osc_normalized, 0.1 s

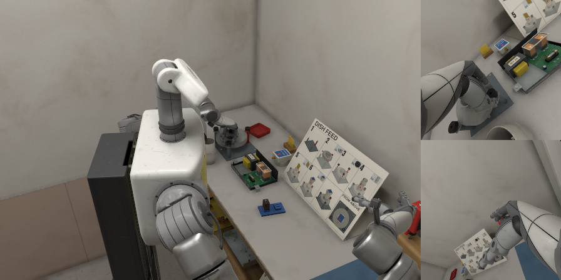R 578 -105 436, -7 97 -24, 99 4 -12, 104, tips 9 -10 133, 25 112 135, 7 113 135, -11 113 131. L 236 695 91, -2 1 -100, -97 -25 1, 10, tips 16 -32 134, 16 -69 136, 7 -47 69, -11 -46 61. Base. Camera 145 -897 1165, 0 83 -55, 100 -3 -4

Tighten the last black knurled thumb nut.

[0.000, 0.000, 0.000, 0.000, 0.000, 0.000, -1.00, 0.000, 0.000, 0.000, 0.000, 0.000, 0.000, 0.000, 0.000, 0.000, 0.000, 0.000, 0.000, 0.000, -0.002, 0.004, -0.004, 0.005, -0.298, 1.00, 0.000, 0.000, 0.000, 0.000, 0.000, 0.000, 0.000, 0.000, 0.000, 0.000, 0.000, 0.000, 0.000, 0.000, 0.000]
